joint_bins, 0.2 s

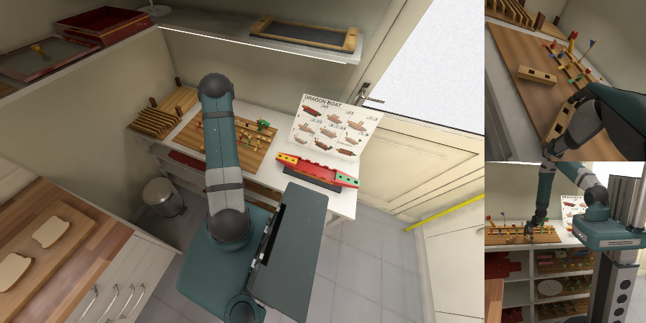R joints 58 51 117 -26 9, 348 -422 850, 8 4 -100, 42 -91 0, 61, tips 15 -4 124, 15 100 126, 6 44 68. Torso joints 730. Base. Head -65 55. Camera -30 108 1671, 24 -52 -82, -91 -42 0

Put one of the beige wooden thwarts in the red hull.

128 128 128 128 128 123 128 128 128 128 128 128 128 128 127 128 128 128 128 128 128
